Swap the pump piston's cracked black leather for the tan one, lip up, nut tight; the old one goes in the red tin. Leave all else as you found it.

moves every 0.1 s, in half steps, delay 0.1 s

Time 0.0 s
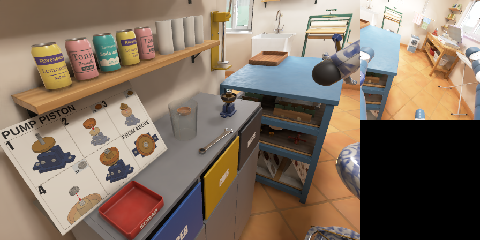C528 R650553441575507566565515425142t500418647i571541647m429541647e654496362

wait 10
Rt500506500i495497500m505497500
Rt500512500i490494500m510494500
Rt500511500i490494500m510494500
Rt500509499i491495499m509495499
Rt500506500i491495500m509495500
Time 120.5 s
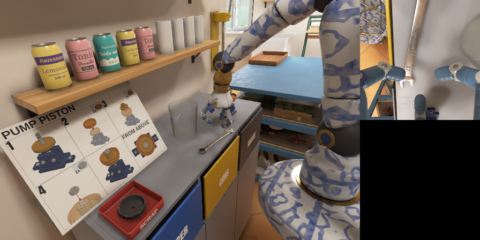C528 R531606432496600507450492586047t500469633i527516633m473516632e587496385

R486522470492464493500
R489518476493470495500
R493512485495480497500
R497506492496490498500
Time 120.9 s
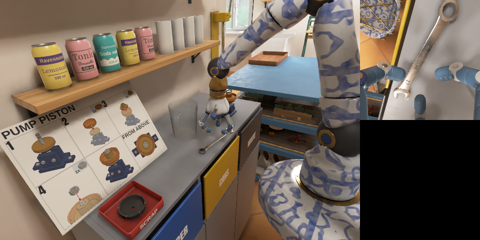C528 R529610426500600501431499572047t500469633i527516633m473516632e584498389

hold
hold
hold
R500520497
R501538494
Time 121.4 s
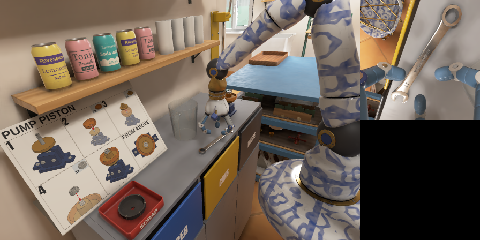C528 R529611425500600500429500570047t500469633i527516633m473516632e584498390

R500546497
R502540499
R502532499
R499522498
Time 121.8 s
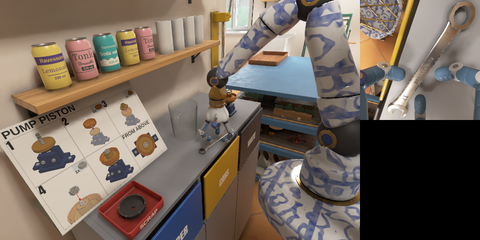C528 R529619425500600500429500570047t500469633i527516633m473516632e581501395

R500512500
R500508500
Rt500499501m499500501
hold
Rt500499502
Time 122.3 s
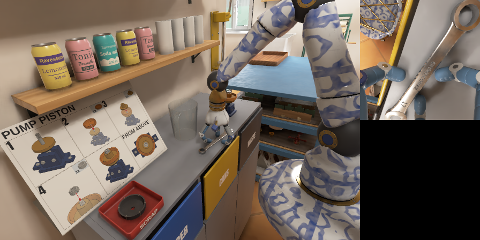C528 R529621425500600500429500570046t500469632i527516632m473516632e580502396

R500504500i500500502
R500502500t500501501i498499501m501499501
Rt500503501i496498501m503498501
Rm504498500
Rt500504500i496498500m504498500
Rt500505500i496498500m504498500
Ri496498501m504498501
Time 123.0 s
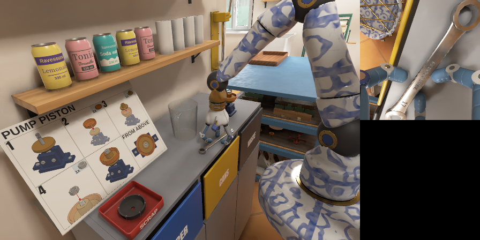C528 R529621424500600500429500570038t500473632i523514632m477514632e580501396

Rt500503501i497498501m504498501
Rt500502501i497498501m504498501
Rt500503500i496497500m504497500
Rt500503500i496497500m504497500
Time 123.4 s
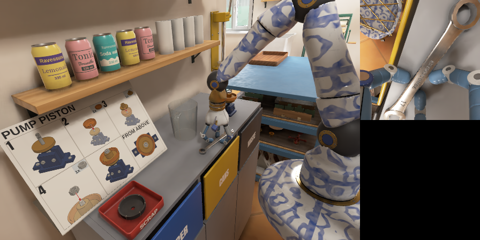C528 R529621425500600500429500570029t500477632i519511632m481511632e580501396

Rt500503500i496497500m504497500
Rt500498501i496498501m504498501
Ri496498500m504497500
Ri496497500m504497500
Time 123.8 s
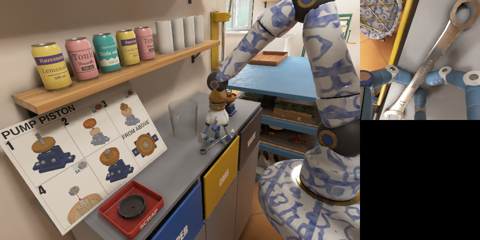C528 R529621425500600500429500570022t500478632i515509632m485509633e580501396

Ri496497500m504497500
Ri496497500m504497500
Ri496497500m504497500
Ri496497500m504497500
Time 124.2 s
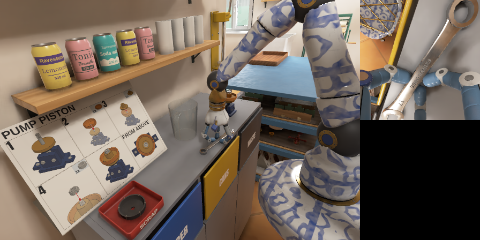C528 R529621425500600500429500570017t500477632i511507633m489507633e580501396

Ri496497500m504497500
Ri496497500m504497500
Ri496497500m504497500
Ri496496500m504496500
Rt500504499i498498498m502498498
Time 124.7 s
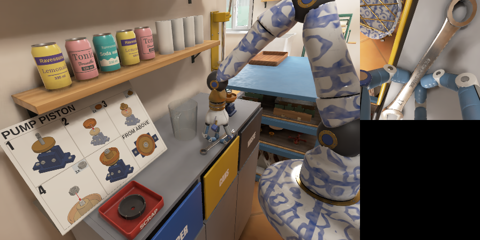C528 R529621425500600500429500570012t500476633i507505633m493505633e580501396

Rt500506498i496497496m504497496
Rt500508497i494496494m506496494
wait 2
R500498500
R500490500
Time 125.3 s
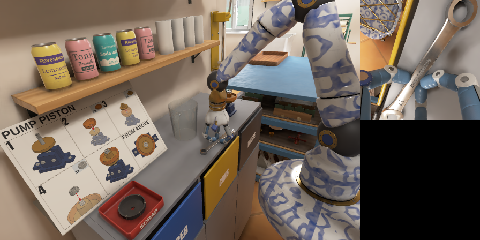C528 R529621425500600500429500570011t500477632i507505632m493506632e580501396

R500482500
R500476500t500504498i496496497m504496497
R500476500
R500480500
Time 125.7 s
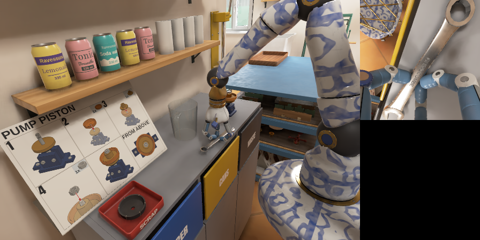C528 R529617425500600500429500570011t500477633i507505632m493506632e582500394

hold
R500496500
hold
hold
R510484510502490499500
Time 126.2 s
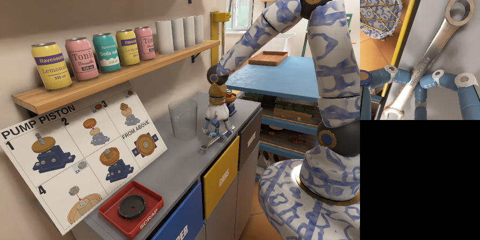C528 R529615425500600500429500570011t500477633i507505633m493505633e582500392

R520466522503478500500
R528452532503468500500e532488482
R530448535503462500500e532488482
R533448538504462499500
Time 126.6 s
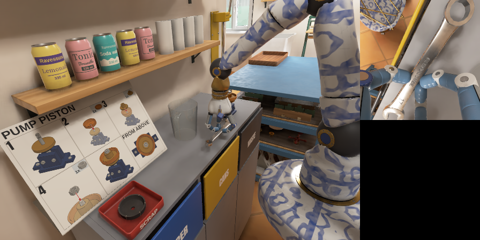C528 R532609428499600501420499560011t500477633i507505633m493505633e586498390

R531450536504462499500
R531452536504460499500
R531452539506460498500
R533454538506462498500
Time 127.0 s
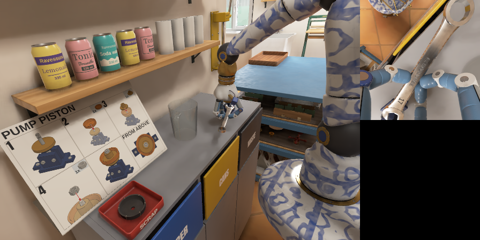C528 R538599437498600504406497534011t500477633i507505633m493505633e591496385

R531456536506462498500
R531460536503460498500
R530462538506460498500
R533466538506462498500
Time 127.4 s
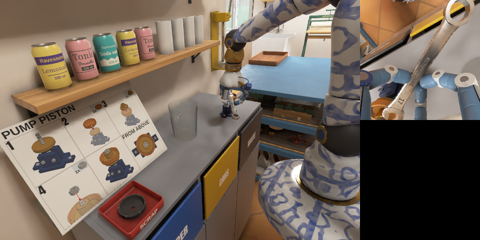C528 R545590445497600506400496506011t500477633i507505633m493505633e593495381

R531468536505462496500
R533470538505462496500
R531474539508462497500
R531476536508462497500
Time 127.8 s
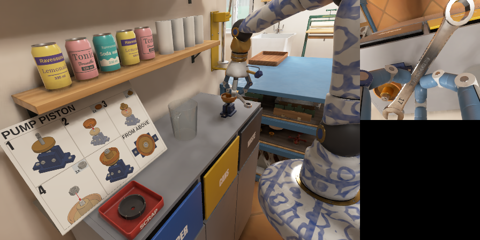C528 R552583453496600509403498478011t500477633i507505633m493505633e595494381

R531478536506462495500
R531484536505462496500t500506497i495496496m505496496
R530486535505464496500i494496495m506496495
R530490535506464495500e517504515
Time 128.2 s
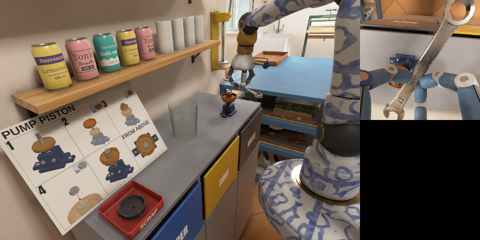C528 R558579461495599512412501452010t500477633i507505633m493505633e597495383

R530492538508462494500e518506516
R531494539508462497500e516506518
R531496536506462495500e516506518
R531498536508462494500
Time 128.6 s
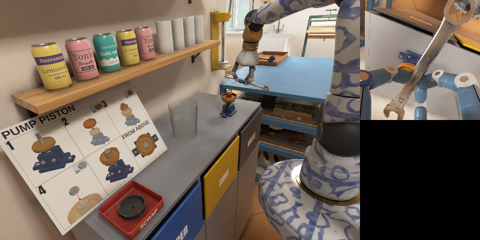C528 R564577469493599515429506430010t500477633i507505632m493505632e600496386

R531502536508462494500
R533506538506462495500
R533508538508462494500
R531512539508462494500
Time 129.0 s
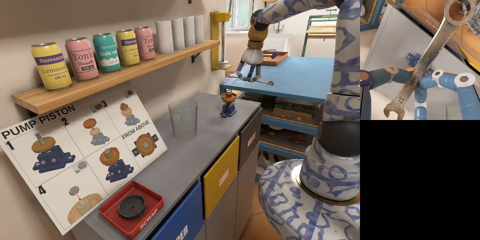C528 R571578476492598517452511413010t500477633i507505632m493505632e604498391

R530516538508464494500
R533522538508464494500
R531524536509462493500
R533528538509462493500
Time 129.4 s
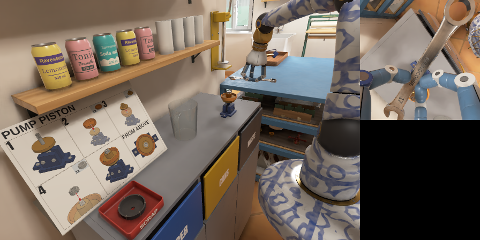C528 R578581485491598520478517404010t500477633i507505632m493505632e609501397

R530530538508462491500
R530530538508464491500
R527530535507464492500e538526529
R515528522508470494500e539526523
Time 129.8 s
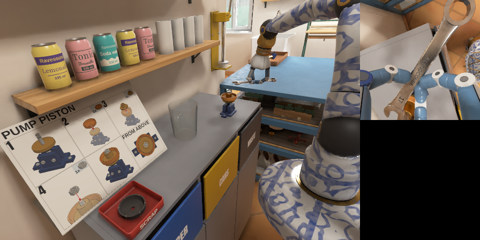C528 R584588493490597523506523403010t500477633i507505632m493505632e614505403

R499524508506478495500e530518515
R492514499503488498500
R494504499
hold
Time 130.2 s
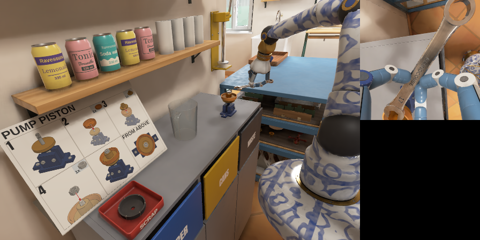C528 R585593496489596524524526406010t500477633i507505632m493505632e620509407

hold
R489500493501500502500e506502498
R479500486e509502498
R474500483500500503500
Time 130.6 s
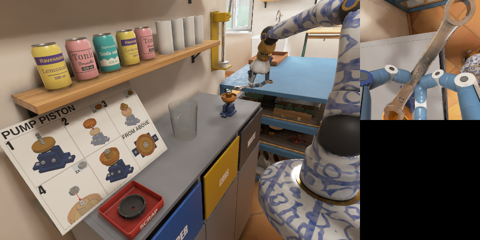C528 R584593495489596525524527407010t500477633i507505632m493505632e621509407

R472500484
R476498486
R480498488
R484500490
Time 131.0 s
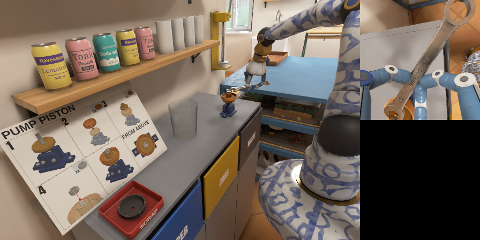C528 R579593492488596525523527407010t500477633i507505632m493505632e620509406

R485500491
R485500491
R487502493
R492502496
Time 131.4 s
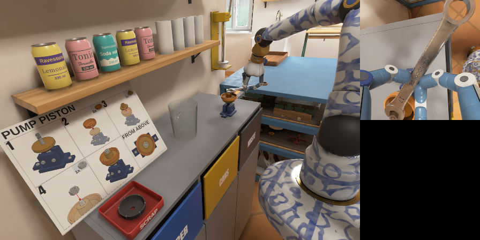C528 R576593490488596524523527407010t500477633i507504632m493505632e619508406

hold
hold
hold
R495500497
R489500493
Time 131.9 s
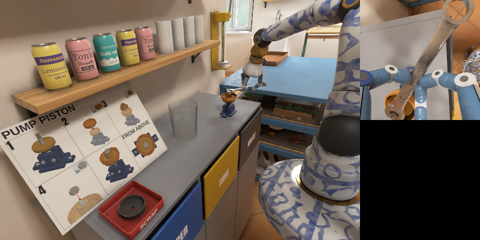C528 R575593490488596524523527406010t500477633i507504632m493505632e619508406

R488502492
R489502493
R495500494500504500500
R497498492500506500500
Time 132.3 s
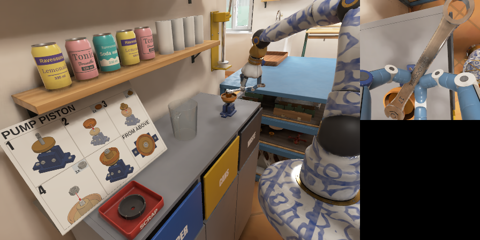C528 R573594488488596524523527406010t500477633i507504632m494505632e618507405

R498498491500508500500
R498498491500508500500m504496496
hold
hold
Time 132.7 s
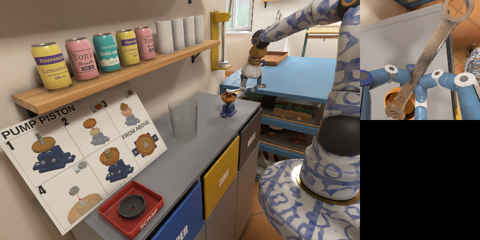C528 R573594487489596525518527405009t500477633i507504632m495505632e616506404

hold
R510500500
R520500502
R528500506
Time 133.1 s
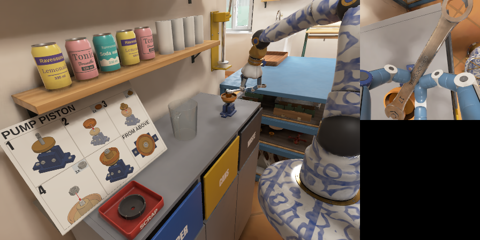C528 R573594487489596525518527405009t500476634i506504632m494504632e617506404

R528500506
R520500502
hold
hold
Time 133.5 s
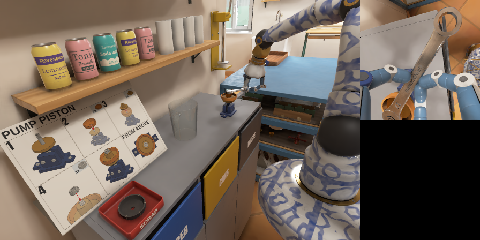C528 R577594488489596525518527405009t500477633i506504632m494504632e618506404

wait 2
R509498498
R518500501
R528500503
R531500506
R527500505
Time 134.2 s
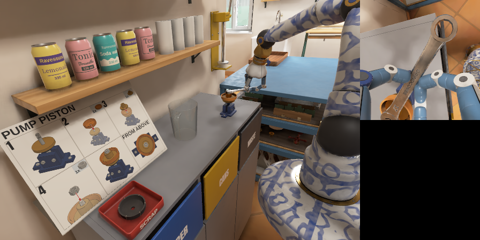C528 R579594489489596525518527405009t500477633i506504632m494504632e619506404

R517500502
R510500500
hold
hold
hold
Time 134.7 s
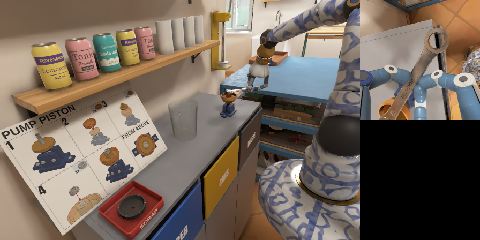C528 R582595489489596525518527405009t500477633i506504632m494504632e621507404

R509498498
R516500500
R525500503
R527500505
R522500503
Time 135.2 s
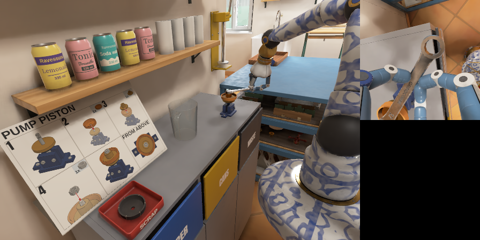C528 R585595490489596525518527405009t500477633i506504632m494504632e622507403

hold
hold
hold
R507500492500506500500t500512493i489494490m511493490
R507500487500512500500t500519488i481489481m519489481
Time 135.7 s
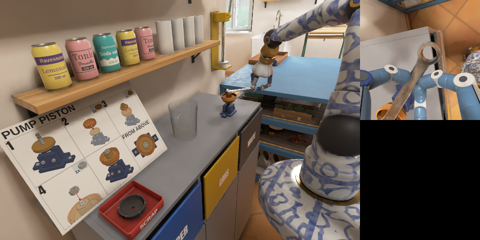C528 R586595490489596525518527405009t500477633i506503632m494504632e622507403

R507498477500520500500t500523484i477487474m523486474
R508498468498526501500
R506498459498532501500t500524484i476486473m524485474
R504500453498536501500
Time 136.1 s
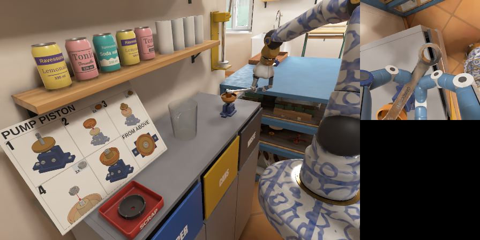C528 R587595486492596527506527404007t500478633i505504631m495505631e620504399

R499500450500538500500
R496498450497540500500t500523483i476485472m524485473
R492498448497540500500m524485472
R489500450498540501500
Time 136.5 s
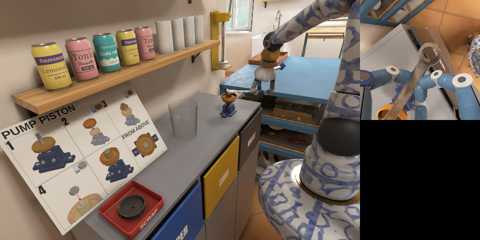C528 R586595477499596528481528406007t500479634i505504632m495505632e612498390

R484498451498540501500t500523482
R482498451497540502500
R477498452497538502500
R473500453498538501500
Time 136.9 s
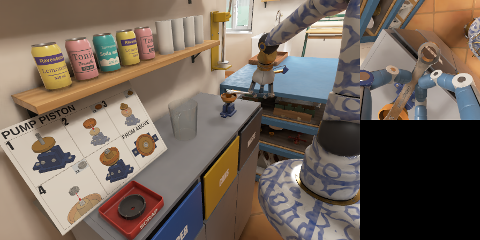C528 R584595468507596527456528415007t500478634i505503633m495504632e604495383

R470500455498540501500
R466500458498540501500
R462498459497540502500
R459498461498540504500
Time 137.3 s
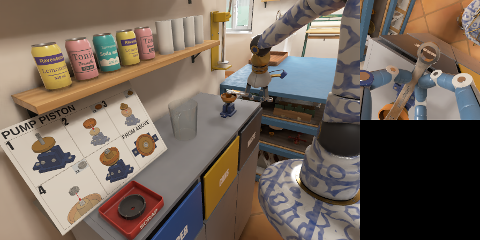C528 R578595460515596525435528430007t500478634i505503633m495504632e599494380

R457500465500540503500
R454500468500538503500
R455498472498536504500
R459498477498532504500
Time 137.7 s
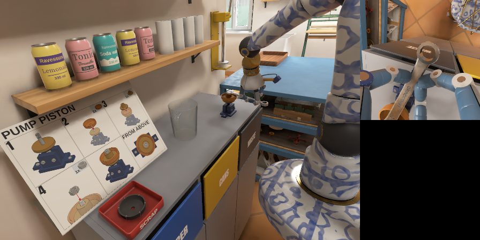C528 R571595454521596520418528451007t500478634i505503633m495504632e597495382

R462500481500526503500
R465498485500522503500
R470498488500516503500
R475498491498512504500
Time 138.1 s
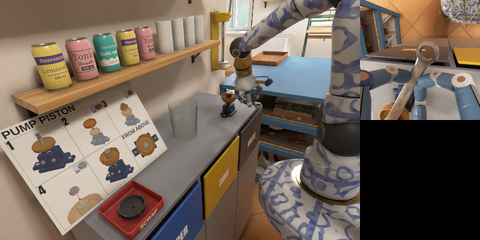C528 R566595451524596515410528467007t500477634i505502633m496503632e596496386

R481498492
hold
hold
hold
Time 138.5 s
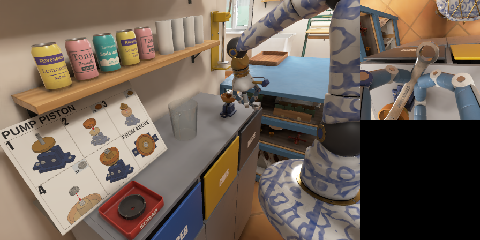C528 R564595450524596514408527472006t500477634i505502633m496503633e596496387

R479498493501508502500
R473498491501514502500
hold
R482498494500504503500
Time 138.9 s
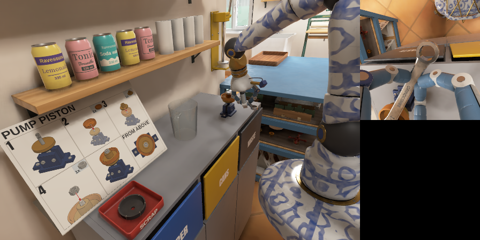C528 R562595450526596513407528477006t500477634i505502633m496503632e595496388

hold
hold
R479498493500508503500
R474498493500514503500
R475498494
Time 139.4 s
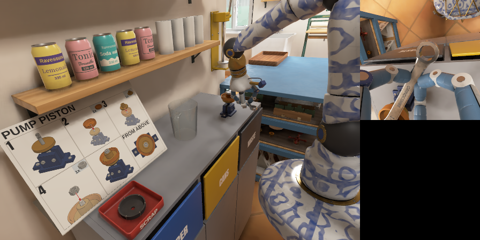C528 R561595449526596512406528479006t500477634i505502633m496503632e595497389

R481498495500504503500
hold
hold
R478496495500508503500
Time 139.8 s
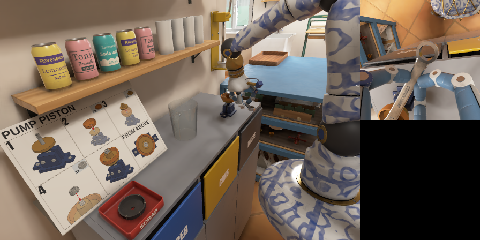C528 R560595449526596511405528483007t500477634i505502633m496503632e594497391

R472496494500514503500
R473498495
R481498495500504503500
hold
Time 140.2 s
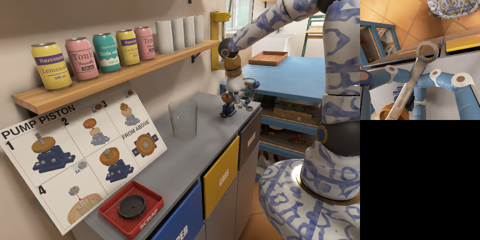C528 R558595449527596509405528488007t500477634i505502633m496503633e593498392

hold
R476498496500508503500
R469498496500514503500
R471498495500512503500
